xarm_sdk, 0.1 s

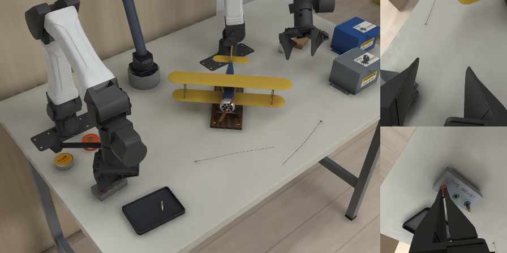R 329 -347 839, 0 -1 -100, -81 59 -1, 5. L 307 360 909, 58 -45 -68, -81 -41 -42, 75. Camera 1027 -638 1665, -58 47 -66, 63 78 0
right.set_servo_cartesian([329.3, -347.0, 839.2, -179.6, -0.2, -126.2])
right.set_gripper_position(58)
left.set_servo_cartesian([307.4, 359.9, 908.6, -148.1, -37.1, -83.7])
left.set_gripper_position(850)

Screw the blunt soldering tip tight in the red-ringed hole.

right.set_servo_cartesian([329.7, -347.5, 839.2, -179.4, 0.2, -150.0])
right.set_gripper_position(50)
